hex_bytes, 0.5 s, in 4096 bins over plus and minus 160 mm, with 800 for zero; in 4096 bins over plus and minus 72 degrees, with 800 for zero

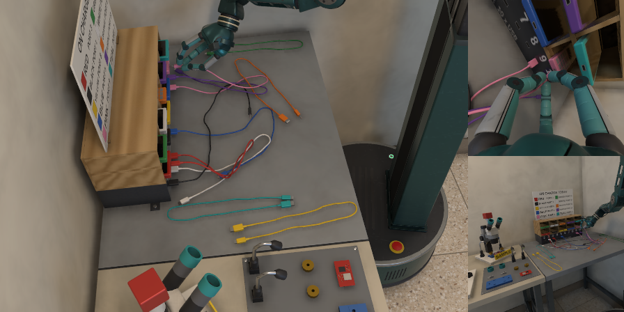R -198 960 1099, -82 53 -20, -46 -42 78, 6, tips 0 -9 153, 11 7 152, -11 6 152. Base. Camera 1058, -5 78 62, 100 6 0

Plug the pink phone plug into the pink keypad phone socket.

811811826800800800FFF800800800800800800800800800800800800
